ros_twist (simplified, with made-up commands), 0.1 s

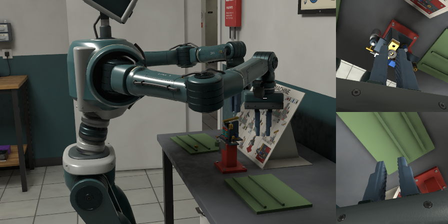R 469 -287 1039, 0 -1 -100, -95 32 0, 18. L 474 -27 1055, 1 -2 -100, 32 -95 2, 13. Base. Camera -25 -1442 1379, 17 96 -22, 98 -18 -3

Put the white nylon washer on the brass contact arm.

right_twist: {linear: {x: 0.000, y: 0.000, z: 0.000}, angular: {x: 0.00, y: 0.00, z: 0.00}}
right_gripper: {position: 0.018}
left_twist: {linear: {x: -0.030, y: -0.013, z: -0.009}, angular: {x: 0.10, y: 0.08, z: 0.00}}
left_gripper: {position: 0.010}
cmd_vel: {linear: {x: 0.000, y: 0.000}, angular: {z: 0.00}}
